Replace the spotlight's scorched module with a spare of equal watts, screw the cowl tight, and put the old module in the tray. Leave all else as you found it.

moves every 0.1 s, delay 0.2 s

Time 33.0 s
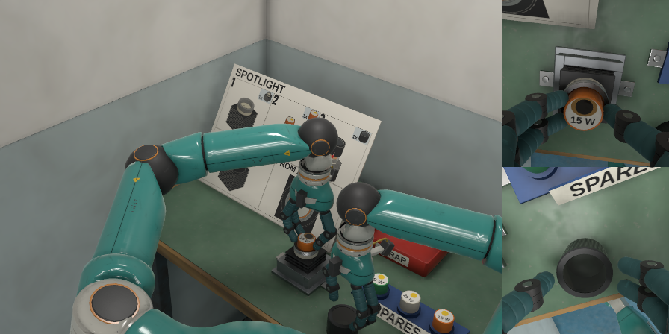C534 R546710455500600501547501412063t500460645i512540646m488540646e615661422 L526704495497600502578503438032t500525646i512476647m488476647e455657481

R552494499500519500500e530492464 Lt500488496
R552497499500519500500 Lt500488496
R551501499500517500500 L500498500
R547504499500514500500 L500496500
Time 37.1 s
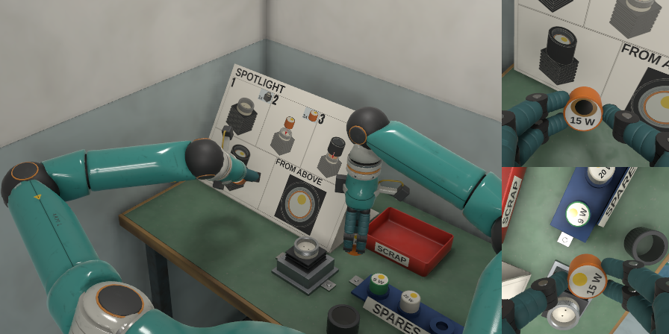C534 R543694484499600496476496403028t500477645i512522646m488522646e592651435 L490691532521564574596500472028t500523645i512478646m488478646e406656467

R471505520501502500500
R479506514
R489504507
hold
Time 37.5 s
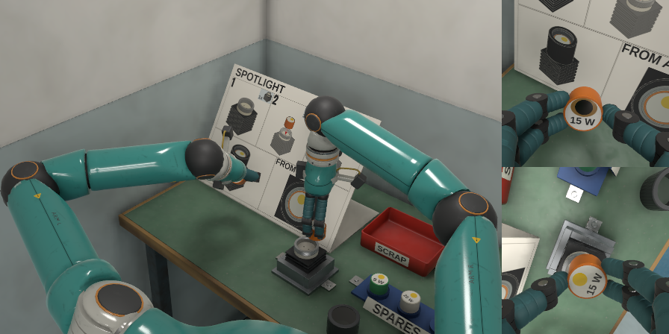C534 R529696493499600496471496404028t500477645i512522646m488522646e576652440 L489692532521564574596500472028t500523645i512478646m488478646e406656467

hold
hold
R500505501
R500510502
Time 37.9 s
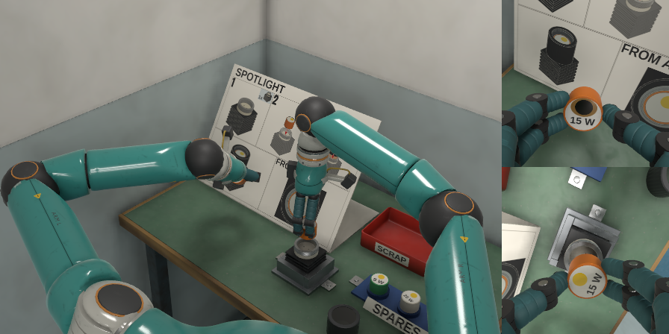C534 R527696494499600497471497404028t500477645i512522646m488522646e575652440 L490691532521564574596500472028t500523645i512478646m488478646e406656467

R500512501
R501511500500501500500
R501511500
R500511500
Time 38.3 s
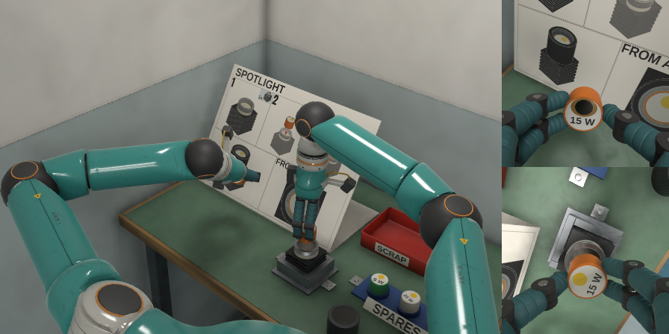C534 R527700495499600497471497404028t500477645i512522646m488522646e575655440 L489692532521564574596500472028t500523645i512478646m488478646e406656467

R500511500
R500511500
hold
R500502500
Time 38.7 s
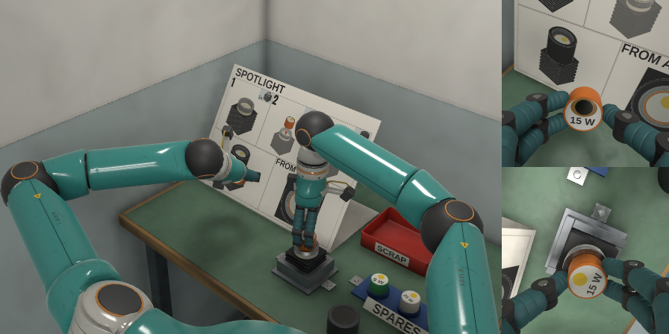C534 R527705495499600497470497405028t500477645i512522646m488522646e576657441 L489692532521564574596500472028t500523645i512478646m488478646e406656467

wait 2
Rt500508498i500493498m500493498
R500501500499501500500t500503499i500498499m500498499
Rt500499500i500501500m500501500e499497500
R500500499500501500500t500498500i500502500m500502500
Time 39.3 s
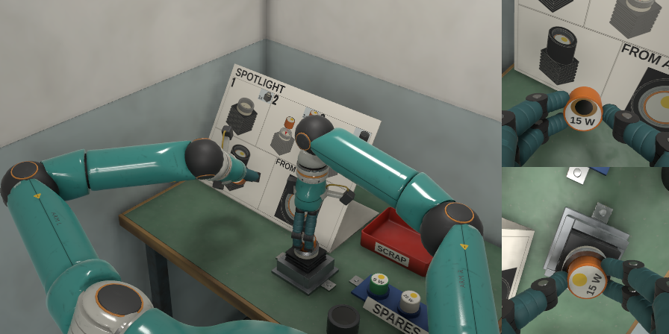C534 R527706495499600497470497405028t500477645i512522646m488522646e576658441 L489691532521564574596500472028t500523645i512478646m488478646e406656467

R501490498t500497500i500503500m500503500
R503479493500498500500t500496500i500504500m500505500
R507477479501490500500t500488500i500512500m500512500
R512483464501481500500t500480500i500520500m500519500
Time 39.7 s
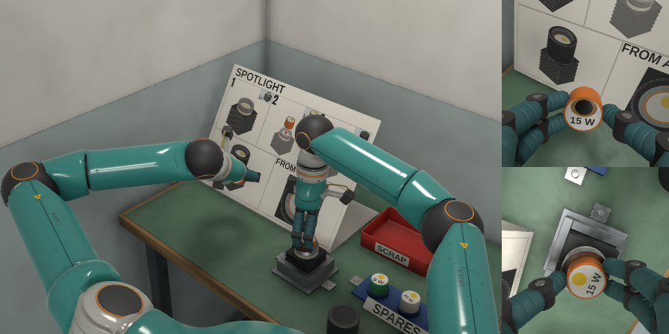C534 R527703494499600497469497405034t500474645i512525646m488525646e577655440 L489692532521564574596500472028t500523645i512478646m488478646e406657467

R516491455501474500500t500475500i500525500m500525500
R517498452501470500500e541499484 L500500500
R516505452501468500500
R515509453500468500500m500504500
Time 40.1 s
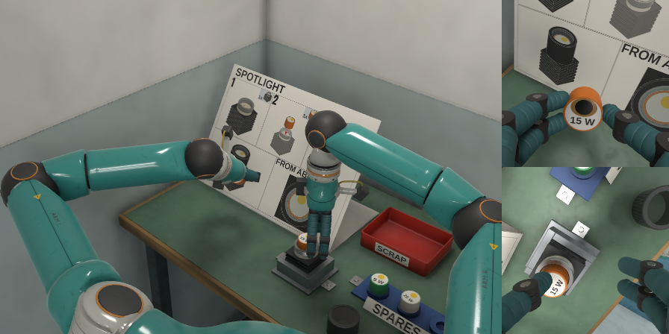C534 R533697478499600499500499400076t500452645i512546647m488546647e594653434 L490691532522564574596500472028t500523645i512478646m488478646e406657467

R515516457500471500500
R513522463500476500500
R508524475499485500500
R504522487499492500500
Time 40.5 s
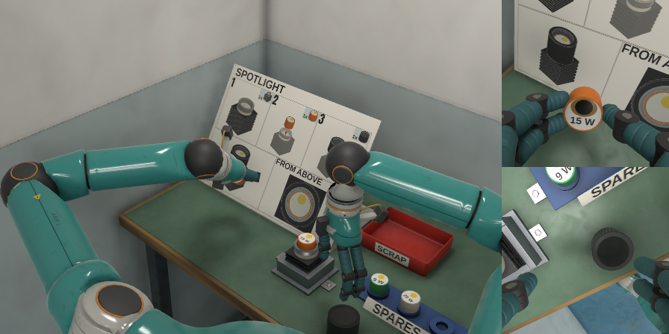C534 R539702460500600501542501409090t500446645i512552646m488553646e607658428 L489691532522564574596500472028t500523645i512478646m488478646e406657467

R501514495
hold
R500500500500500500500
hold
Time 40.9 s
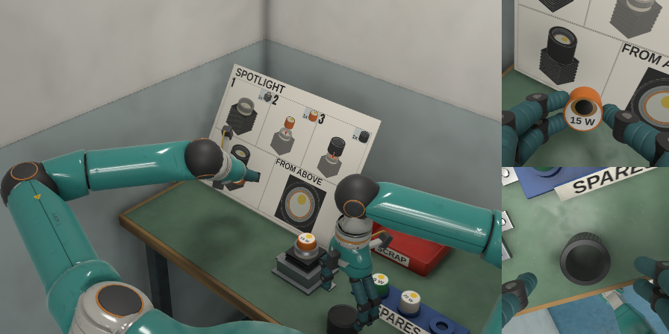C534 R541709454500600500552500415090t500446645i512552646m488553647e610662426 L489692532521564574596500472028t500523645i512478646m488478646e406657467

R500501500t500507500i500495500m500496500
R501507501t500515500i500487500m500488500
R501513502m500488500
R501518502t500508500i500488500m500488500
R500519501i500488500m500488500e500506500
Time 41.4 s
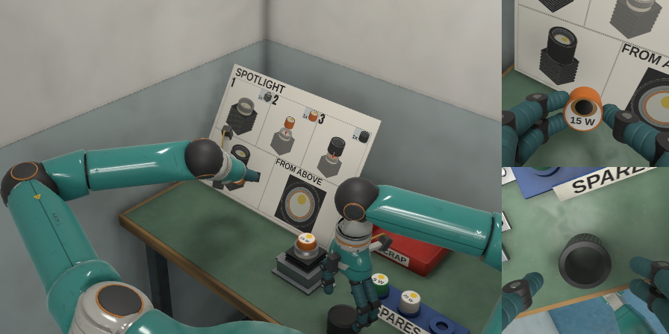C534 R541712455500600500552500415069t500458645i512543646m488544647e610664426 L489691532521564574596500472028t500523645i512478646m488478646e406657467

R500517500t500502500i500489500m500488500e500506500
R500512500t500508500i500495500m500495500
R500507500t500510500i500502500m500495500
R500502500t500505499i500496499m500496499
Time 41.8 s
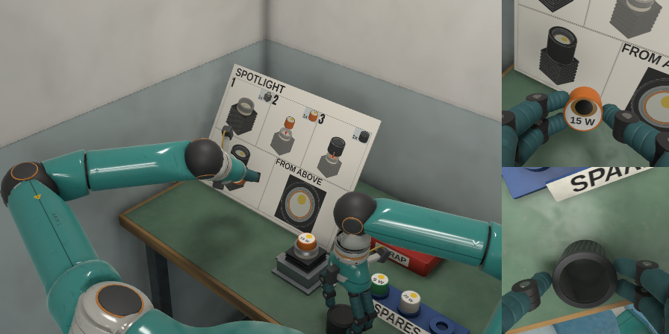C534 R541719455500600500552500415054t500461645i512532647m488533647e610667426 L489692532521564574596500472028t500523645i512478646m488478646e406657467

Rt500514497i500486497m500487497
Rt500523493i500477494m500478494
Rt500527492i500477494m500477494
R500499500t500528492i500477494m500476494
R500493500t500528492
R500484501
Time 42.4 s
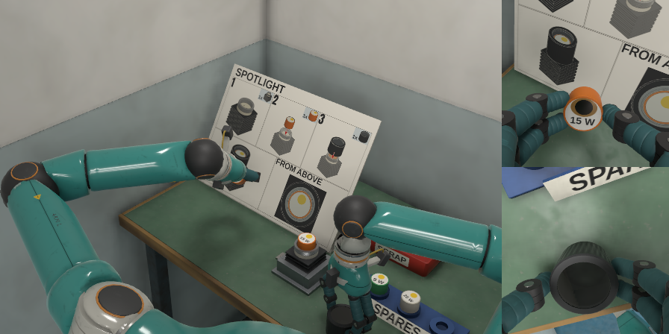C534 R541720455500600500552501415050t500464645i512531646m488531646e610667426 L489691532521564574596500472028t500523645i512478646m488478646e406657467

R499472503
R498463506
R494460515
R491462524
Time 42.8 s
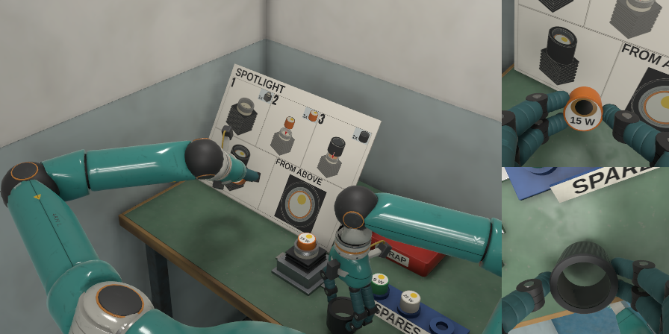C534 R541711456499600500552501415050t500464645i512531646m488531646e609661427 L489691532521564574596500472028t500523645i512478646m488478646e406657467

R488467533
R485473539500499499500
R484481543e464484516
R483488545
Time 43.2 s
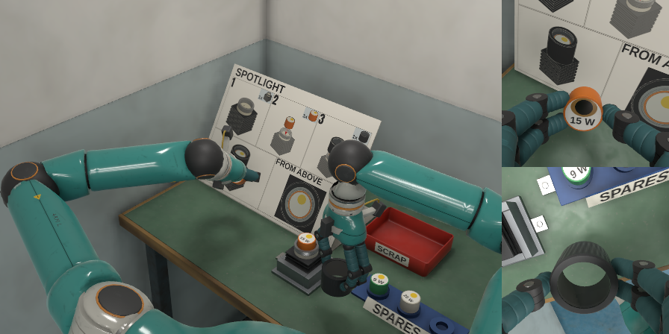C534 R537696467499600500552500415050t500464645i512531646m488531646e598654433 L489691532521564574596500472028t500523645i512478646m488478646e406657467

R484495544
R485500542
R488505533501500500500
R492509522
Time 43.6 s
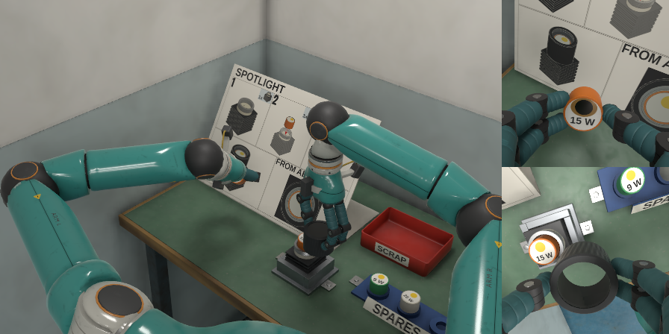C534 R530691486500600499553499415050t500464645i512531646m488531646e581650438 L489692532521564574596500472028t500523645i512478646m488478646e406657467

R497507512
R499503504
hold
hold
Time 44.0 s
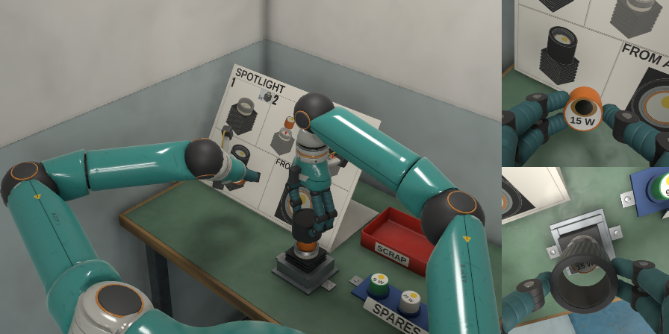C534 R527693494500600500553500415050t500464645i512531646m488531646e575651440 L489692532521564574596500472028t500523645i512478646m488478646e406657467

R501507500
R502514500
R502519500
R500519500
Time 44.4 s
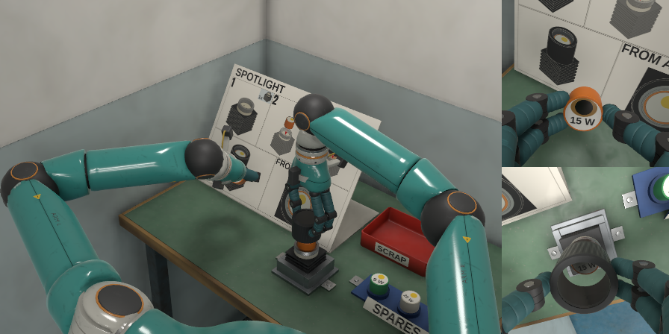C534 R527696494500600500553500415050t500464645i512531646m488531646e576653440 L489691532521564574596500472028t500523645i512478646m488478646e406657467

R500516500
R500512500
R500506500500504500500
R500502500500509500500
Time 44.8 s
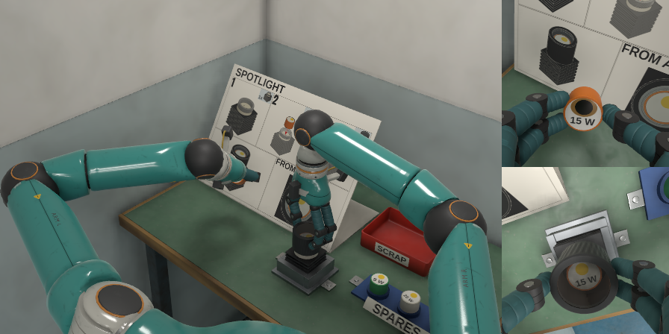C534 R527703494500600500553500415050t500464645i512531646m488531646e577657440 L489692532521564574596500472028t500523645i512478646m488478646e406657467

R500501500500517501500e500497501
R500501499500526501500
R499501499500539500500
R499501500499550500500
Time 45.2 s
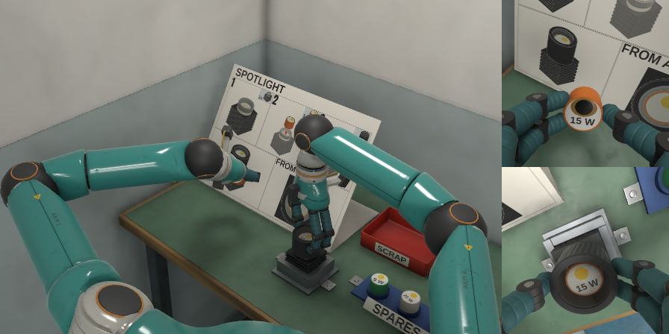C534 R527704494499600500536501407050t500464645i512531646m488531646e578657440 L489692532521564574596500472028t500523645i512478646m488478646e406657467

R499501500499555501500e499498500
R500501500500557501500
R500501500500556500500
R500501500499556500500
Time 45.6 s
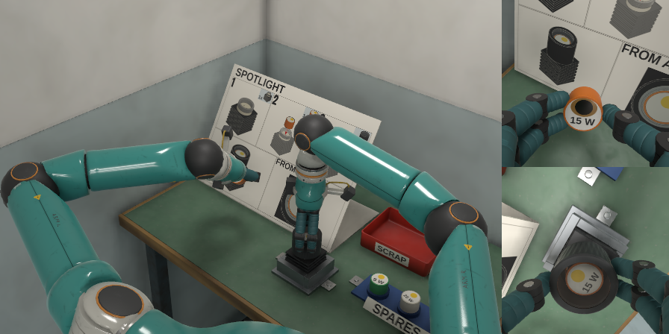C534 R527704494500600500463500407050t500464645i512530646m488531646e578657440 L489691532521564574596500472028t500523645i512478646m488478646e406657467

R500501500499557500500e498496500
R500501500500556501500
R500501501500556501500
R500501501500557501500
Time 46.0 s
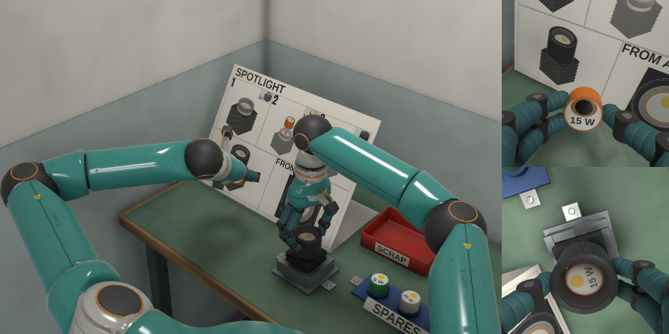C534 R526704494500600500406500465050t500464645i512530646m488531646e577656440 L489691532521564574596500472028t500523645i512478646m488478646e406657467

R500501501499557501500e499497500
R500500500499556501500
R501500500500557501500
R500501500500557501500
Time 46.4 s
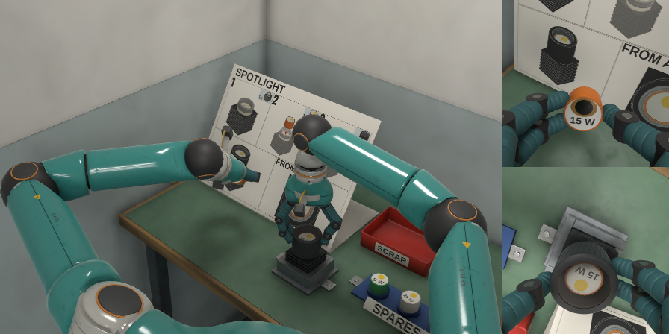C534 R526704495500600500411500546050t500464645i512531646m488531646e577655440 L489692532521564574596500472028t500523645i512478646m488478646e406657467

R500501500500557501500
R501500500500557500500e501497499
R501500500500556500500
R501501500500556501500
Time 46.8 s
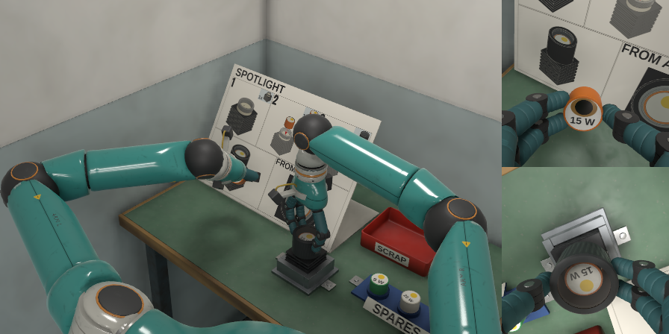C534 R527704495500600500476500597050t500464645i512531646m488531646e577655440 L489692532521564574596500472028t500523645i512478646m488478646e406657467

R501501500500557501500e502496499
R501500500500556500500
R500500499500556500500 Lm500510496
R500500499500556500500
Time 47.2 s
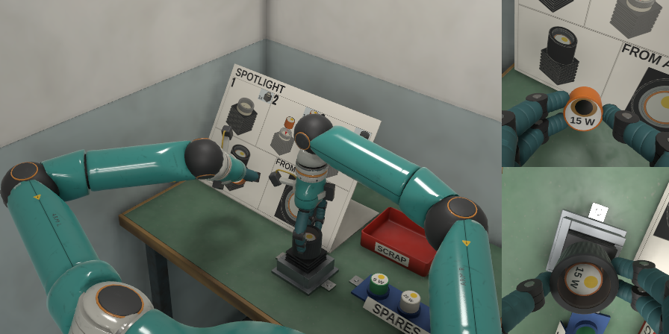C534 R527704495500600500556500583050t500464645i512531646m488531646e577653440 L489691532521564574596500472028t500523645i512478646m488478646e406657467

R501500499500556500500e501495499
R501500499500557500500
R500500499500557500500
R500500499500552500500
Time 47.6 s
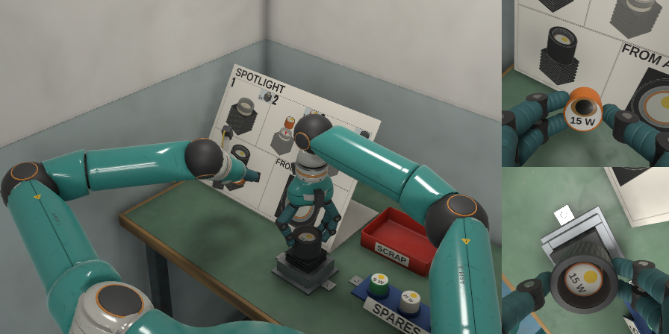C534 R527704495500600500599500514050t500464645i512531646m488531646e577652440 L489691532521564574596500472028t500523645i512478646m488478646e406656467

R500500499500533500500
hold
hold
R500500500500500500500
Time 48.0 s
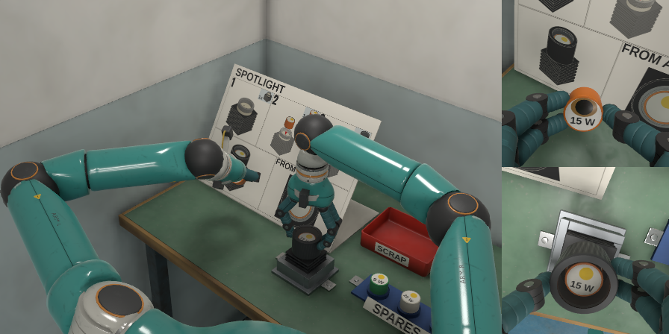C534 R527704494500600500589500455050t500464645i512531646m488531646e577652440 L489692532521564574596500472028t500523645i512478646m488478646e406657467

Rt500522495i500483496m500482496
Rt500507499i500494499m500494499
R500500499500499500500t500499500i500501500m500501500
R500500500500498500500t500498500i500502500m500502500
R500500500500494500500t500497500i500503500m500503500
R499500500500474500500t500497500i500504500m500504500e499498500
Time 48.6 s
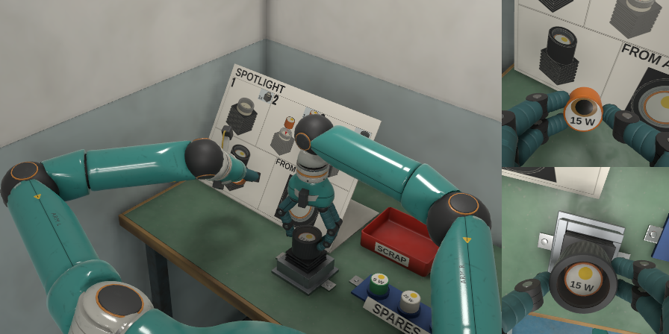C534 R527704494500600500590500456054t500462645i512532646m488533647e577652440 L489692532521564574596500472028t500523645i512478646m488478646e406657467

R500500500501452500500t500497500
R500500501501442499500t500499500
R500501500500441499500t500501500i500503500m500504500
R499500500500440500500i500503500m500503500e499502501
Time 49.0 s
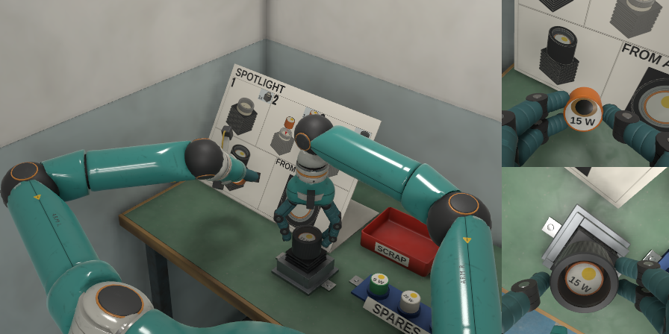C534 R527704494500600500599500513060t500459645i512536646m488536647e578653440 L489692532521564574596500472028t500523645i512478646m488478646e406657467

R499500500500440500500
R500500500500441499500
R500500500500441499500e499500500
R500500500500441500500 Li500510497m500509498
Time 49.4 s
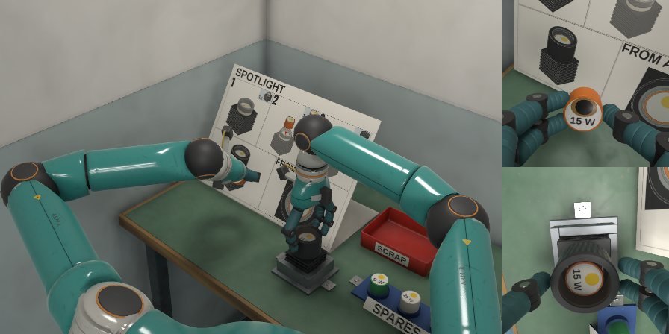C534 R527704494500600500552500586062t500460645i512538646m488539647e577654440 L489691532521564574596500472028t500523645i512478646m488478646e406657467

R500499500500441500500
R500500499500440500500
R500500500501440500500e502502500
R501500500501440499500
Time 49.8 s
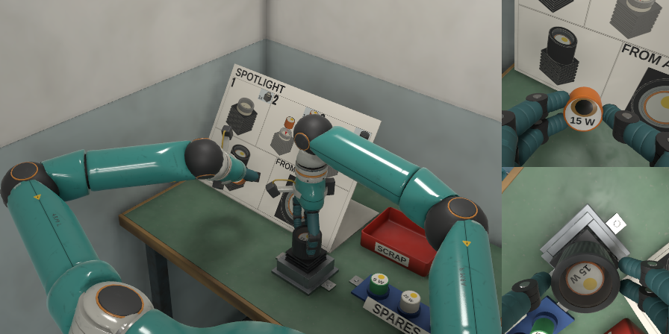C534 R527704494500600500467500594062t500460645i512538646m488539647e577655440 L489691532521564574596500472028t500523645i512478646m488478646e406657467

R501500500500440499500
R500500500500440499500e498500501
R500500500500441500500
R500500500500441500500
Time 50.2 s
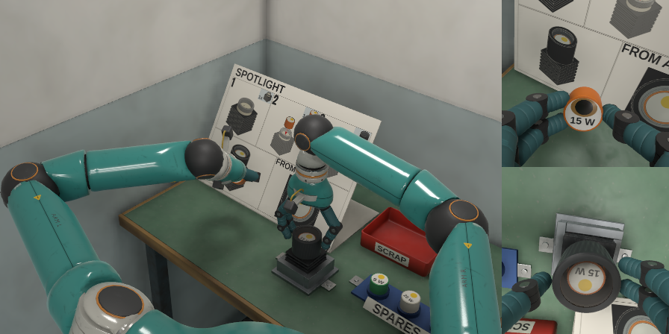C534 R527704494500600500405500533062t500460645i512538646m488539647e577656440 L489691532521564574596500472028t500523645i512478646m488478646e406657467

R501501500500440499500e500501500
R500500501500441499500
R500499501500445500500
R499500500500465500500
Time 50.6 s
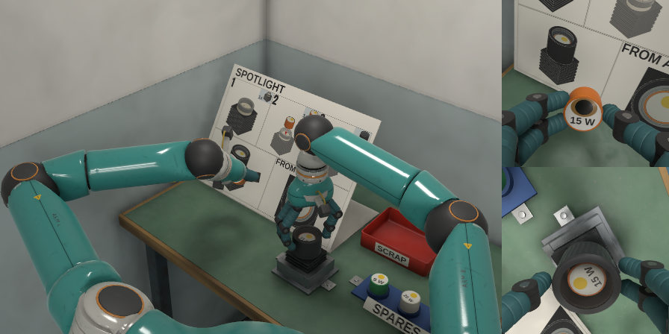C534 R527704495500600500415500448062t500460645i512538646m488539647e577656440 L489692532521564574596500472028t500523645i512478646m488478646e406657467

R500501500501487500500
hold
hold
Rt500504500i500496500m500496500
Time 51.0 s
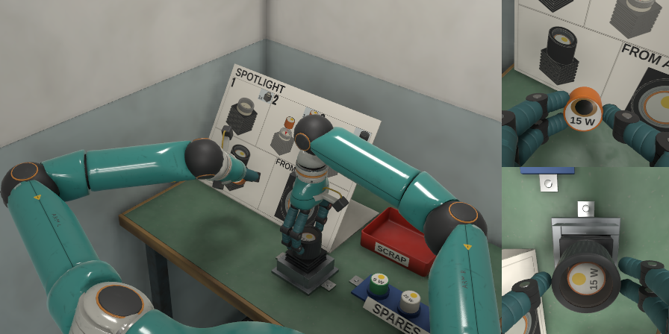C534 R527704495500600501435500424062t500460645i512538646m488539647e577657440 L489691532521564574596500472028t500523645i512478646m488478646e406657467

R500499500500501500500t500510500i500495500m500495500
R500499500500502500500t500505500m500495500
R500500500t500501500i500495500m500495500
R500500500500501500500t500505499
R500500500500501500500t500517497i500488498m500488498
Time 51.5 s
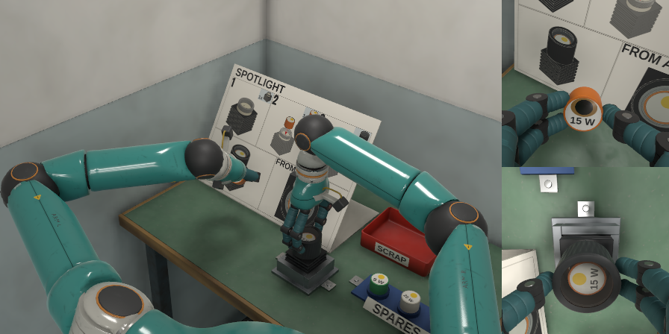C534 R527704495500600501434500425054t500464645i512535646m488536647e577657440 L489692532521564574596500472028t500523645i512478646m488478646e406657467

R500500500500502500500t500528492i500481496m500481496
R500500500500507500500t500529491i500479495m500478495
R500500499499527500500t500530490i500477494m500477494e500496499
R500500499499548500500m500476494
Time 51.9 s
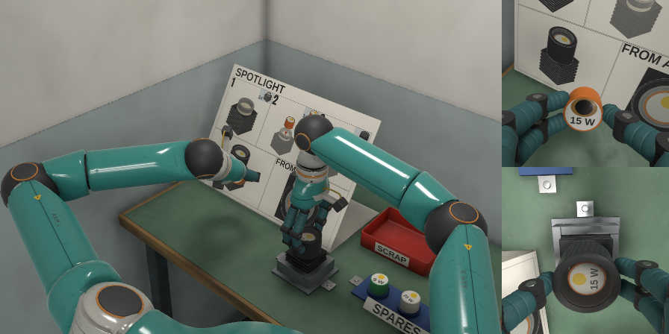C534 R527704495500600501432500427051t500466645i512534646m488534647e577657440 L489692532521564574596500472028t500523645i512478646m488478646e406657467

R500500499500558500500
R500500499500559501500
R500500499500559501500e502497499
R500500499500559501500
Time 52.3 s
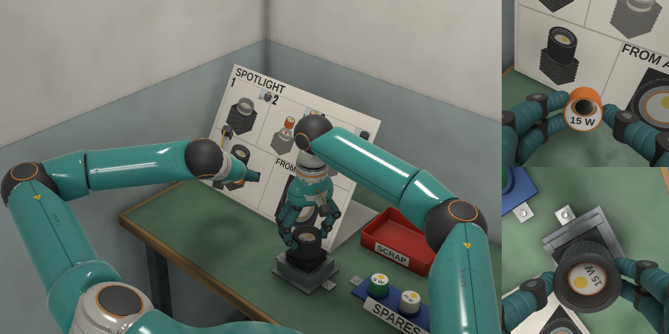C534 R527704494500600500401500488050t500467645i512533646m488534647e578657440 L489692532521564574596500472028t500523645i512478646m488478646e406657467

R499500499500560500500
R499500499499559501500e498498501
R499500500500560501500
R500500500500559501500
